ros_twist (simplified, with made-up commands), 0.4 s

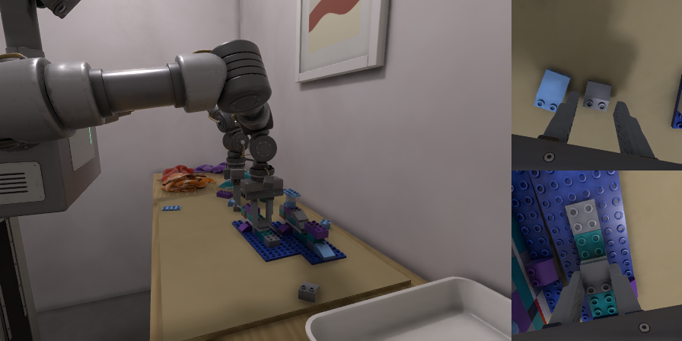R 560 -62 62, 0 0 -100, -100 -7 0, 31. L 553 178 56, 0 0 -100, -18 -98 0, 43. Base. Camera 302 -756 361, 32 92 -20, 94 -33 -1

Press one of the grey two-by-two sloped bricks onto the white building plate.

right_twist: {linear: {x: 0.000, y: 0.000, z: 0.012}, angular: {x: 0.00, y: -0.01, z: 0.00}}
right_gripper: {position: 0.000}
left_twist: {linear: {x: -0.002, y: 0.000, z: -0.051}, angular: {x: 0.00, y: 0.00, z: 0.00}}
left_gripper: {position: 0.043}
cmd_vel: {linear: {x: 0.000, y: 0.000}, angular: {z: 0.000}}
